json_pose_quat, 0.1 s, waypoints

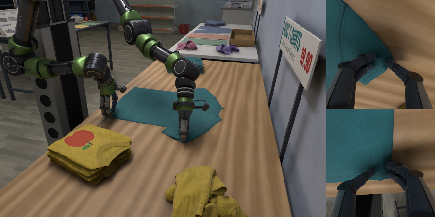R 241 -149 17, 0 0 -100, -1 -100 0, 23, tips 0 -20 145, 12 20 146, -12 20 146. L 583 -244 18, 0 0 -100, 20 -98 0, 23, tips 0 20 146, 12 -20 146, -12 -20 146. Base. Camera 716 -988 504, -24 86 -45, 96 28 0
{"right": {"position": [0.241, -0.149, 0.017], "rotation": [0.000, -1.000, 0.003, -0.002], "gripper": 0.023, "thumb": [0.000, -0.020, 0.145], "index": [0.012, 0.020, 0.146], "middle": [-0.012, 0.020, 0.146]}, "left": {"position": [0.583, -0.244, 0.018], "rotation": [0.002, 0.995, 0.098, 0.001], "gripper": 0.023, "thumb": [0.000, 0.020, 0.146], "index": [0.012, -0.020, 0.146], "middle": [-0.012, -0.020, 0.146]}, "base": [0.000, 0.000, 0.000]}

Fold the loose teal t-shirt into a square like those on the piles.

{"right": {"position": [0.241, -0.144, 0.013], "rotation": [0.000, -1.000, -0.001, -0.002], "gripper": 0.012, "thumb": [0.000, -0.014, 0.146], "index": [0.012, 0.014, 0.147], "middle": [-0.012, 0.015, 0.146]}, "left": {"position": [0.581, -0.237, 0.012], "rotation": [-0.002, 0.995, 0.103, 0.000], "gripper": 0.009, "thumb": [0.000, 0.012, 0.145], "index": [0.012, -0.013, 0.146], "middle": [-0.012, -0.013, 0.146]}}
